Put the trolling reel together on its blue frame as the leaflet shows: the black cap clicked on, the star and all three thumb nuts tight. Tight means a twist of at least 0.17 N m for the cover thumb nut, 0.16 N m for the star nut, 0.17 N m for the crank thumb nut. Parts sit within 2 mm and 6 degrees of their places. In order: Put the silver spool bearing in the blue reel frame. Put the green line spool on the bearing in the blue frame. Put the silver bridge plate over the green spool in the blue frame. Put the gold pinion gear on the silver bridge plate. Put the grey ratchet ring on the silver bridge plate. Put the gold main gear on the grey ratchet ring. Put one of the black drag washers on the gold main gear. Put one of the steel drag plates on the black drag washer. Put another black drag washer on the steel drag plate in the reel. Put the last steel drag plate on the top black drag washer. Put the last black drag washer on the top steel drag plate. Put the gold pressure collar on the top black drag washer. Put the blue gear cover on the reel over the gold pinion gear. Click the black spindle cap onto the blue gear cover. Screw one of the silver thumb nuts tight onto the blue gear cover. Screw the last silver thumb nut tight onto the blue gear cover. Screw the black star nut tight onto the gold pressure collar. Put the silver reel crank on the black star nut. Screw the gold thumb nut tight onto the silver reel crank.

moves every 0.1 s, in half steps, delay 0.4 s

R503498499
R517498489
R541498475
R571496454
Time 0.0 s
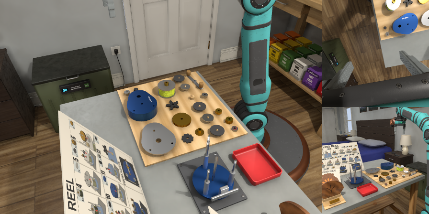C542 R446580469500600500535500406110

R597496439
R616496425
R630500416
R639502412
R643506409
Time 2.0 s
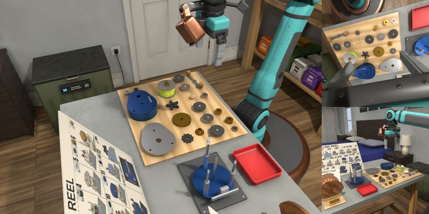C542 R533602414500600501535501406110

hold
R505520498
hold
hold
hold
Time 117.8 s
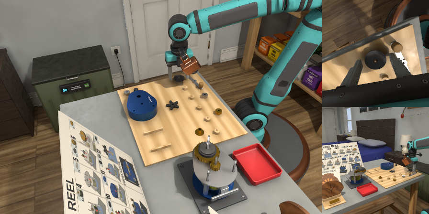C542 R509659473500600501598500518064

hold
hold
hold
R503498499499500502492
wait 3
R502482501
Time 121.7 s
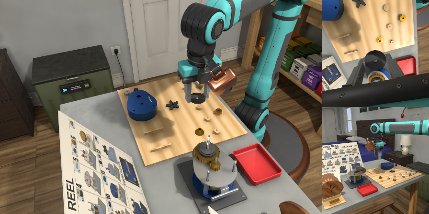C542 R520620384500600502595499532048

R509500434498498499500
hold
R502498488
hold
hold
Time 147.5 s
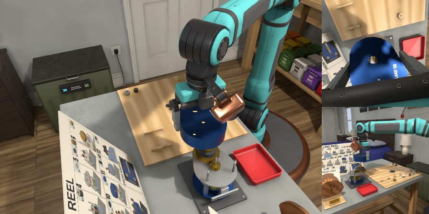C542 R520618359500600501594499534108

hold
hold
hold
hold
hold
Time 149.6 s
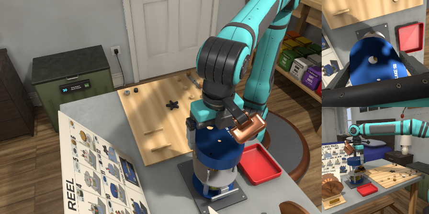C542 R525623351501600501594498534108

R503546504
R501532503
R501524503
R501522503
R501522503
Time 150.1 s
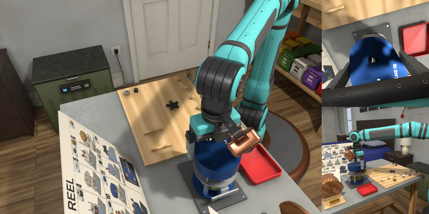C542 R526635351501600501594498534108

hold
R502508501
hold
hold
hold
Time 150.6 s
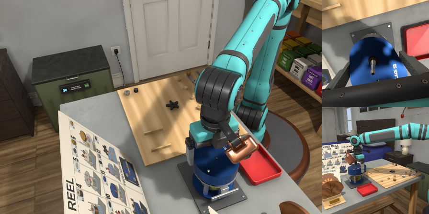C542 R525640351501600501594498534108

R501498503500500500514
hold
hold
hold
R499496511
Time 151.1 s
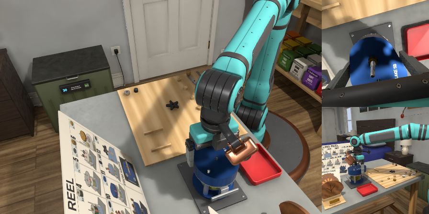C542 R526640351501600501594499534110

R496490516
R496466520
R494434519
R494400519
R487380527500502500460
R466400561500508500460
R443434601500514500460
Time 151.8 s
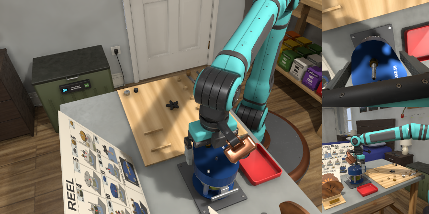C542 R525638353501600501594499534110

R425466632499518502460
R417486648499520502468
R414494653501520503500
R410500656502520501500
R410504656502520501500
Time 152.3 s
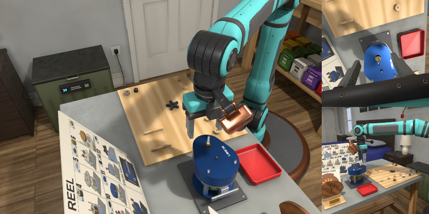C542 R518621363502600500595498530053

R410508656502522501500
R410510656502522501500
R410514656501522503500
R411520654501520503500
R411526654503520504500
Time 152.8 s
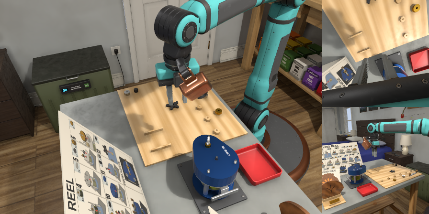C542 R501620393502600499599499517032

R412532653504520502500
R413542651504522502500
R416556646502522501500
R422572639502520501500
R432586620502518501500
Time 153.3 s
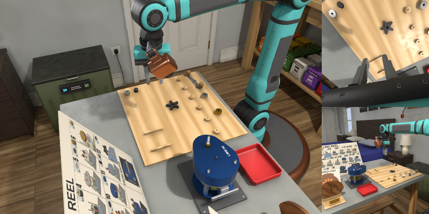C542 R483624422501600499600499502032

R446598598502518501500
R464598567
R477590542503510504500
R488562521
R497534510
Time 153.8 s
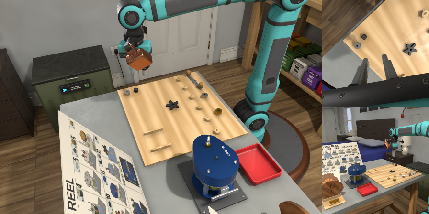C542 R467636449501600499599499489032

R501512503
R502502501500500500500
hold
hold
hold
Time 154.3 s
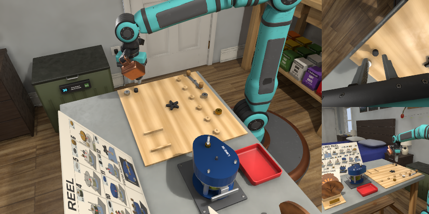C542 R462650456500600500599500483032

hold
R504498497
hold
hold
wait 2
R503516499
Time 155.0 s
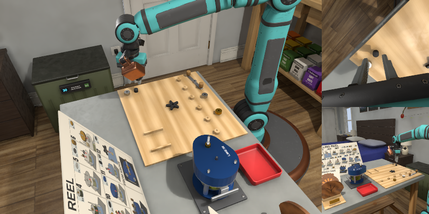C542 R462651456500600500599500483032

R503532499
R503546499
R500548500
R502542501
R502532501
R503518499
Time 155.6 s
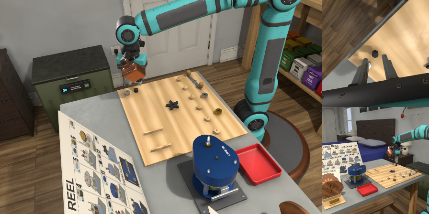C542 R463654455500600500599500483032

hold
hold
hold
hold
R502498501500500500478
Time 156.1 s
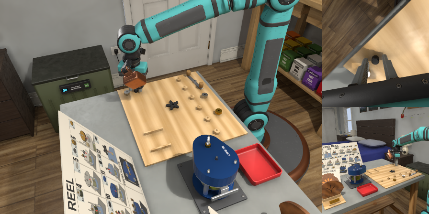C542 R463661455500600500599500483032

hold
hold
hold
hold
hold
R501482498
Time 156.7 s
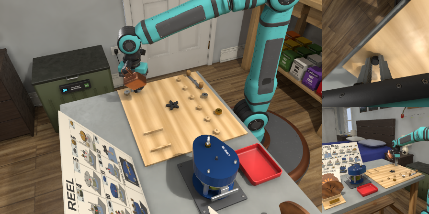C542 R463661455500600500599500483017

R501466498
R503446499
R502438501
R502450501
R502470501
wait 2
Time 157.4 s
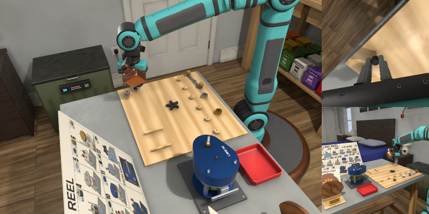C542 R463655455500600500599500483017

R503496499
hold
R503492499
R505468496500496500500
R509440487500494500500
R521414466500490500500
R534400441500488500500
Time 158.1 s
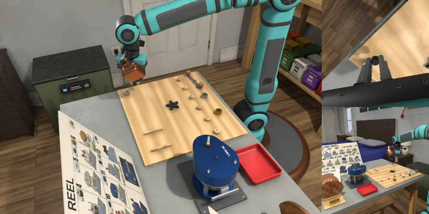C542 R463651455500600500599500483017

R552400412500484500500
R564408391500482500500
R575422375498482499500
R581436364498482499500
R585450357498482499500
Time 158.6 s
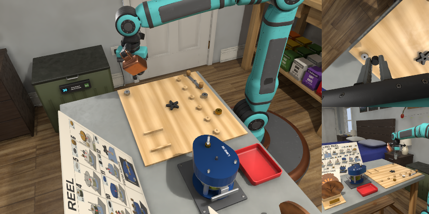C542 R466638450500600500599500489017

R587458354498482499500
R588468352498480499500
R588474352496480498500
R588480352496482498500
R589482350496482498500
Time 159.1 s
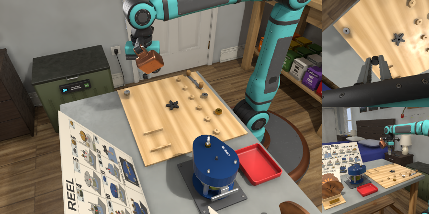C542 R481625425500600500600500501017

R589486350496482498500
R589490350496482498500
R589492350496482498500
R589496350496482498500
R589498350498480499500
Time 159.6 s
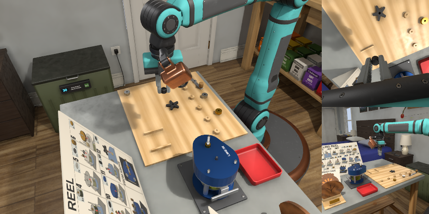C542 R498620396500600500599500514017

R588502352498482499500
R583512361498482499500
R575520375496484498500
R560536403496488498500
R543544430
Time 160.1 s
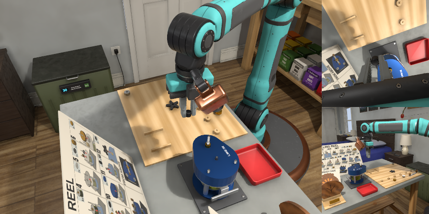C542 R515619367500600499597500526017

R525538459498496499500
hold
hold
hold
hold
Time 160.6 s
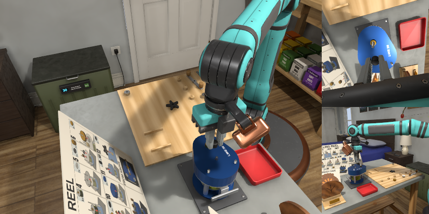C542 R527624345501600499594500534017

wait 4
R500496504
hold
hold
hold
R503498504
hold
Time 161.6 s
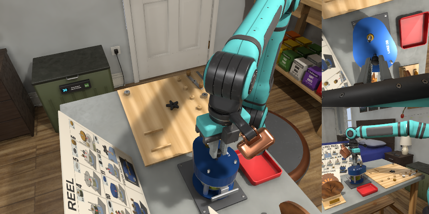C542 R528626344501600498594500535017

hold
R501502503
R501508503
R501514503
R501516503
R501516503
R501516503
R501516503
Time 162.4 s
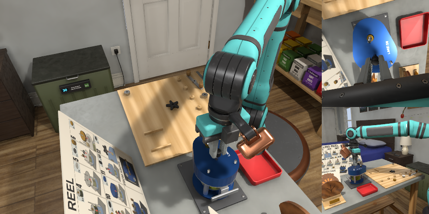C542 R528627344501600498594500535017

R501516503
R501514503
R501514503
R501514503
hold
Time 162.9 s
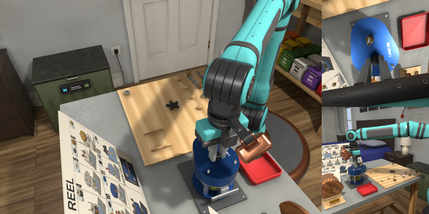C542 R528631344501600498594500535017

hold
R501504503
R501496503
hold
hold
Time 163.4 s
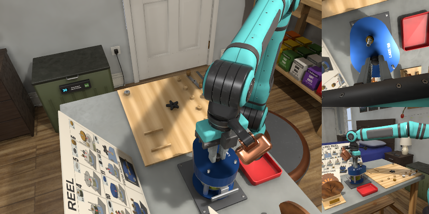C542 R528632344501600498594500535017

hold
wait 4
R501496503500500500515
R501496503500500500510
hold
R503498504
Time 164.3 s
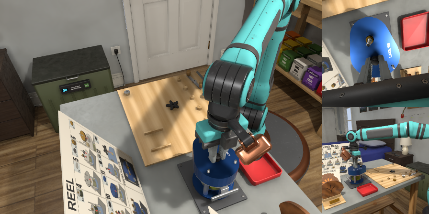C542 R528632344501600498594500535017

hold
hold
R501498503
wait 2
R501466503
R501438510500498500500
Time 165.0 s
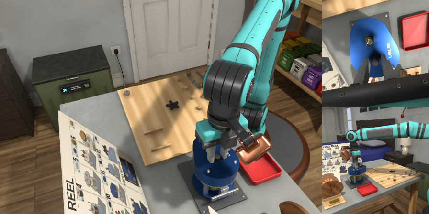C542 R528632344501600498594500535027

R505426541500488500500
R507434579500478500511
R510456624500466500500
R512476653502460501500
R513490671501456503500
R515498677502454501500
R515502681502454501500
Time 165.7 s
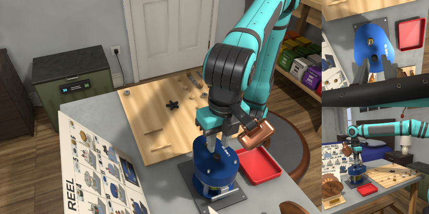C542 R529622351501600498591499541038

R515508681502452501500
R515514681502452501500
R516520680502452501500
R515530677502454501500
R514542674502454501500
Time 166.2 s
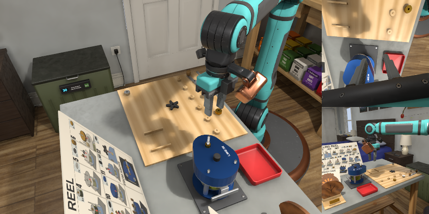C542 R530620384501600499574500567038

R514558667504454502500
R515574656504454502500
R512592632504456502500
R510604606504460502500
R506604572502470501500
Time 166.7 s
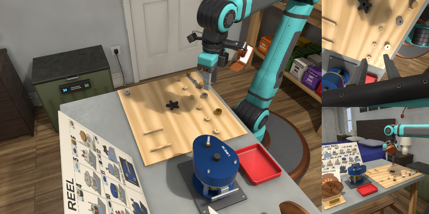C542 R533626419501600498549501587038

R504594543502480501500
R502566522502488501500
hold
hold
hold
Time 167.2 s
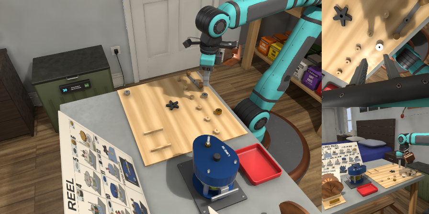C542 R534644441501600499524501597038

hold
hold
hold
hold
R501500498
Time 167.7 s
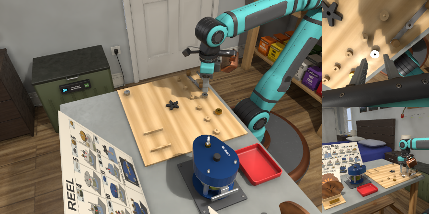C542 R534650443500600500520500598038

R499500497
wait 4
R502524501
R500546500500502500500
R500560500
R502554501
R502536501
